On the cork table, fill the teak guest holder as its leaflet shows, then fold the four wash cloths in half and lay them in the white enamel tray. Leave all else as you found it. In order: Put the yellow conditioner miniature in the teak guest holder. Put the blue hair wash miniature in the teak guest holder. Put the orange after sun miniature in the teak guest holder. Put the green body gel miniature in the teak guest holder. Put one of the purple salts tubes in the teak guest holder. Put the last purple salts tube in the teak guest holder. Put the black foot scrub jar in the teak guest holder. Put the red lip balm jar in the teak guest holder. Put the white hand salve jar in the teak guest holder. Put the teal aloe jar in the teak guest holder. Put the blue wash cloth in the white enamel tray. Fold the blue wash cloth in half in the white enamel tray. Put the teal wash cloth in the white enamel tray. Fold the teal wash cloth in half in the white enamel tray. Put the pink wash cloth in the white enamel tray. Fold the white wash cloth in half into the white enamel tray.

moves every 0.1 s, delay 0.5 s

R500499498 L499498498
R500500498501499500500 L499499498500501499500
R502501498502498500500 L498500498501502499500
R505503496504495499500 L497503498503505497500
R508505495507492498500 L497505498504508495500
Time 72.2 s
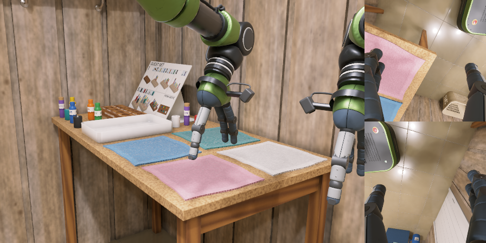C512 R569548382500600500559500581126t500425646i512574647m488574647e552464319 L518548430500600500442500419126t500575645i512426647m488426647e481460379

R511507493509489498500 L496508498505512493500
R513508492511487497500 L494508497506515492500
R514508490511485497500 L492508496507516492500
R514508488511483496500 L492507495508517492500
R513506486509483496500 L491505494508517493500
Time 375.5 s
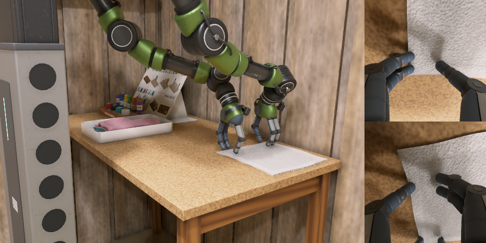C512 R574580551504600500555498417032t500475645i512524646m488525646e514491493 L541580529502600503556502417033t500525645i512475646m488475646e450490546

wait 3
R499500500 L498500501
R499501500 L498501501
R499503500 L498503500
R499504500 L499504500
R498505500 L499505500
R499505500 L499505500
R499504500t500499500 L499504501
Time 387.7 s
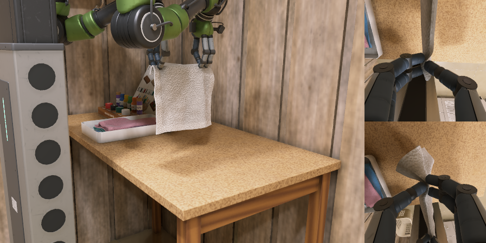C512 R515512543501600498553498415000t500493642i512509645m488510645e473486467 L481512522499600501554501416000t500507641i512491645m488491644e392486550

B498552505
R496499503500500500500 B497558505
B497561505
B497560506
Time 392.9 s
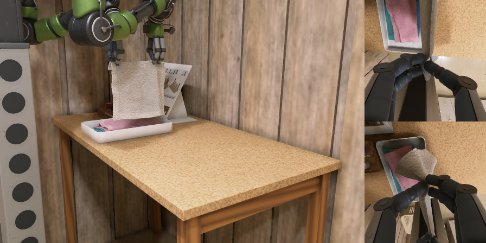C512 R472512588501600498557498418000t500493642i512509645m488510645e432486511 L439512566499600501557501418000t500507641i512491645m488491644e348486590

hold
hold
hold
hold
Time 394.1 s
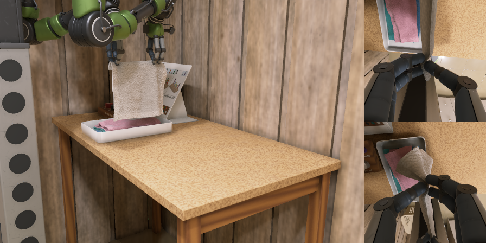C512 R472512588501600498557498418000t500493642i512509645m488510645e432486511 L439512566499600501557501418000t500507641i512491645m488491644e348486590

R493500507 L493500507
R491499511501500500500 L491500511501500500500
R488499516 L487500516
R485500520502500501500 L485501519502500501500
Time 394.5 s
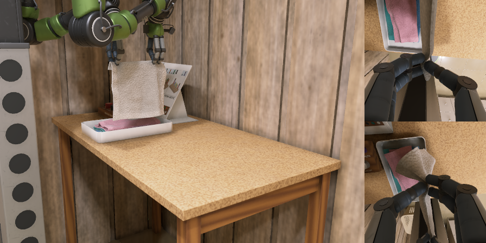C512 R472512588501600498557498418000t500493642i512509645m488510645e432486511 L439512566499600501557501418000t500507641i512491645m488491644e348486590

R482500523502500501500m500484493 L482501523502500501500
R480500525502500501500 L480502525502500501500
R479500527502500500500 L480501526502500501500
R479501527502500501500t500518490 L479501526503500501500
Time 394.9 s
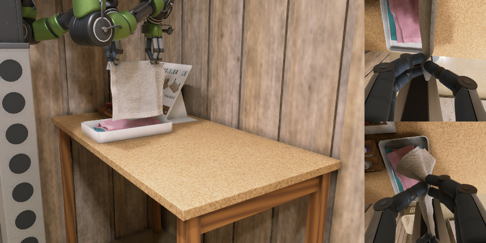C512 R469512591501600499557499418000t500493642i512509645m488510645e432486511 L437512569499600501557501418000t500507641i512491645m488491644e346485590

R480501527503500501500 L480501526
R480501526m500484492 L480502527503500501500
R480500526503500501500 L480502527
R480501526503500501500 L480503526503500501500
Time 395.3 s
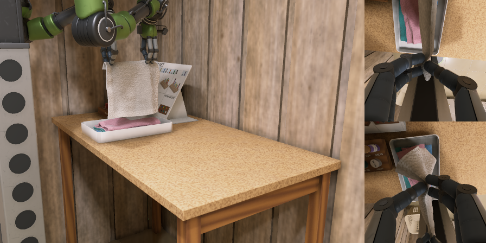C512 R463512600500600500557501418000t500493642i512509645m488509645e434486513 L430513577498600503557503418000t500507641i512491645m488491644e340485589

R481503525504500501500 L481504525504500502500
R483504523504500501500 L482506522504500502500
R485505520504500501500 L484507520504500502500
R487505517504500502500 L487507517504500502500
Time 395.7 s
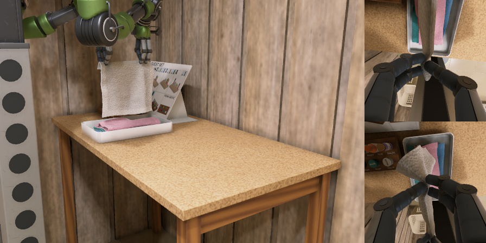C512 R456513610499600503557503418000t500493642i512509645m488509645e435485517 L423513587497600506557506418000t500507641i512491645m488491644e334483587

R490504513 L490506513
R492502510503500501500 L492505510503500501500
R494501506 L494503506t500484491
R496501504 L495502504
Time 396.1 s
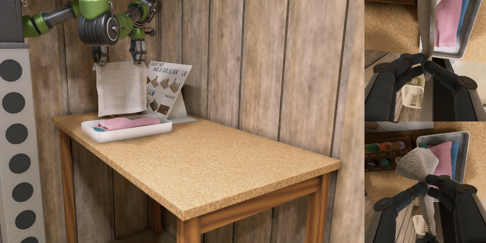C512 R449514619497600507557507418000t500493642i512509645m488509645e435485521 L416515596496599509557510418000t500507641i512491645m488491644e329482582

R498500501501500501500 L497500501501500500500
R499500500
hold
hold
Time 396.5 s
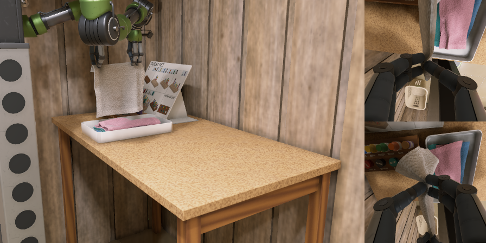C512 R445515624496599510557511418000t500493642i512509645m488509645e435485523 L413517601494599513557514419000t500507641i512491645m488491644e328481579

hold
hold
R500499498 L500500497
L501500497
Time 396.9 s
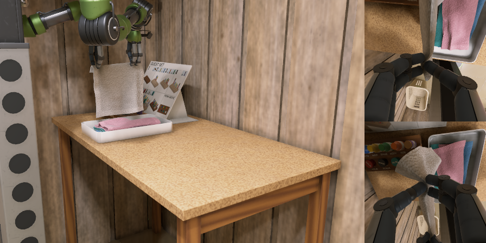C512 R444516625495599511557512419000t500493642i512509645m488509645e435485524 L412518602494599514557515419000t500506641i512491645m488491644e327481579

hold
hold
hold
R500501498 L499502498
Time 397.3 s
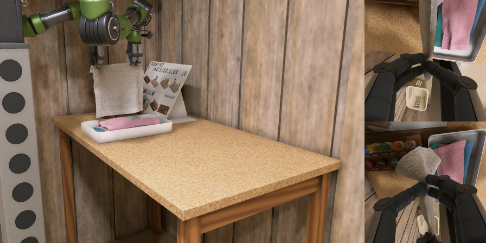C512 R445516625495599511557512419000t500493642i512509645m488509645e435485524 L412518602494599514557515419000t500506641i512491645m488491644e327481579

R501504497 L500505497
R503509495 L501510496500500501500
R505512493 L503513493
R508512488500500499500 L507512488
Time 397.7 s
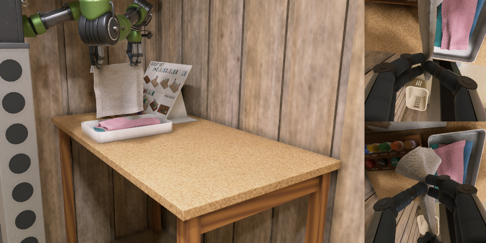C512 R445516624495599511557512419000t500493642i512509645m488509645e435485523 L412518602494599514557515419000t500506641i512491645m488491644e327481579

R511509483499500498500 L510509483499500499500
R513506479 L512505479
R513504478498500498500 L513504478498500498500
R513503478 L513503477498500498500
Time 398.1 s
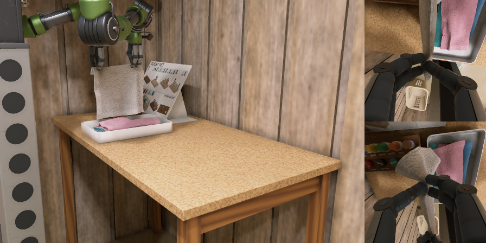C512 R445518624495599511557512419000t500493642i512509645m488509645e435485523 L413520601493599514557515419000t500507641i512491645m488491644e327481579

R513503478497500498500 L513504478497500498500
R513505479497500498500 L513506478497500498500
R512508479497500498500 L512509480496500498500
R512512481496500498500 L511512481496500498500
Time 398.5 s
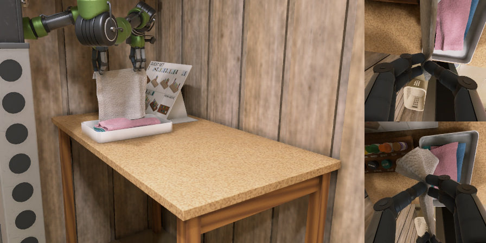C512 R450521618496599510557511419000t500493642i512509645m488509645e434485519 L417523595494599513557514419000t500507641i512491645m488491644e327481582

R511515483496500497500 L509515483496500497500
R509518484496500497500 L509517484496500497500
R508519485497500498500 L508519485
R507520487497500498500 L507521486497500498500
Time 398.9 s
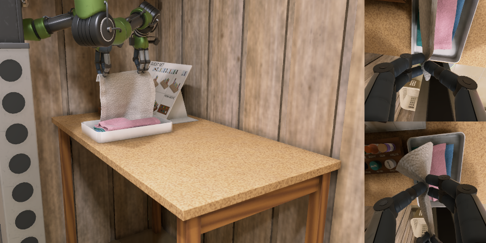C512 R455523610499600507557507418000t500493642i512509645m488509645e433486514 L422525588496599510557510419000t500507641i512491645m488491644e329482586

R507521489 L506521488
R506522490 L505522490
R505523491 L504523491499500499500
R504520493 L503521493
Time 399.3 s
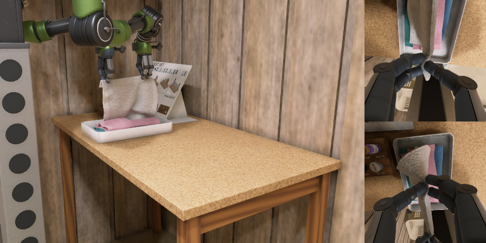C512 R459529604502600503557501418000t500493642i512509645m488509645e432486511 L426531582499600505557505418000t500507641i512491645m488491644e331483588

R503517495 L502517494
R502511497 L501511496
R500507498 L500507497
R500503499
